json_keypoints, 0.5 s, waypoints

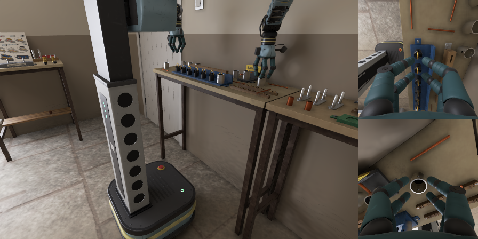R 527 -248 874, 0 0 -100, -50 -86 0, 33, tips 19 -25 131, 19 25 131, -19 25 131, -19 -25 131. L 387 275 961, 0 -1 -100, 100 -1 0, 13, tips 19 15 131, 19 -15 131, -19 -15 131, -19 16 131. Base. Camera -314 -755 1063, 51 74 -43, 82 -57 -1
{"right": {"points": [526.9, -247.9, 994.1, 540.1, -224.6, 874.1, 513.2, -270.8, 874.1], "thumb": [19.0, -24.7, 131.0], "index": [18.6, 25.0, 131.0], "middle": [-18.6, 24.8, 130.7], "ring": [-18.6, -25.0, 131.2]}, "left": {"points": [386.7, 275.2, 1080.9, 403.8, 274.4, 961.0, 370.3, 274.8, 960.9], "thumb": [18.5, 14.9, 131.2], "index": [18.6, -14.7, 131.0], "middle": [-18.6, -14.7, 131.3], "ring": [-18.6, 15.5, 131.4]}, "base": [0.0, 0.0, 0.000]}

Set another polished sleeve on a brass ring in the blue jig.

{"right": {"points": [526.5, -247.9, 974.1, 539.8, -224.8, 854.1, 513.1, -270.7, 854.1], "thumb": [19.0, -24.5, 131.0], "index": [18.6, 24.8, 131.0], "middle": [-18.6, 25.6, 130.7], "ring": [-18.6, -25.6, 131.1]}, "left": {"points": [386.8, 276.0, 1080.7, 403.4, 275.2, 960.8, 371.0, 275.3, 960.7], "thumb": [18.5, 14.6, 131.2], "index": [18.6, -14.7, 131.5], "middle": [-18.6, -14.9, 131.1], "ring": [-18.6, 15.9, 131.2]}, "base": [0.0, -0.2, 0.000]}
